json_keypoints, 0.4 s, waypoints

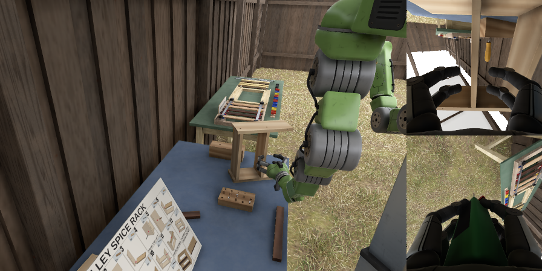R 546 -433 423, 49 -23 -84, 80 50 34, 18, tips 19 -16 145, 18 18 145, -18 18 146, -18 -18 145. L 532 11 142, 98 -19 0, 19 98 0, 45, tips 18 31 130, 18 -30 131, -18 -30 131, -18 31 131. Base. Camera -379 723 790, 83 -35 -43, -37 -93 3
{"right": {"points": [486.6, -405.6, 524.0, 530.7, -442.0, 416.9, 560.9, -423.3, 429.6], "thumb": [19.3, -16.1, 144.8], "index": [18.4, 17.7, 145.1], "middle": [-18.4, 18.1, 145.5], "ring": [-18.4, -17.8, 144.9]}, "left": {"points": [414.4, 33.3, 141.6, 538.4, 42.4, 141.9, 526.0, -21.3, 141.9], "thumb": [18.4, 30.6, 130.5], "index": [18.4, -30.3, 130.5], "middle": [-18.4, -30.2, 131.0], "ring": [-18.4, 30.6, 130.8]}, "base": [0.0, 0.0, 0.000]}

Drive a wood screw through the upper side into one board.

{"right": {"points": [487.2, -405.8, 524.5, 537.2, -438.6, 419.8, 555.5, -427.3, 427.5], "thumb": [17.6, 12.0, 128.8], "index": [19.4, -24.3, 117.2], "middle": [-17.4, -22.9, 120.6], "ring": [-17.4, 23.2, 119.0]}, "left": {"points": [424.8, 31.3, 141.8, 548.8, 40.0, 142.1, 536.4, -23.4, 142.2], "index": [18.4, -30.4, 130.4], "middle": [-18.4, -30.3, 131.0], "ring": [-18.4, 30.7, 130.7]}}
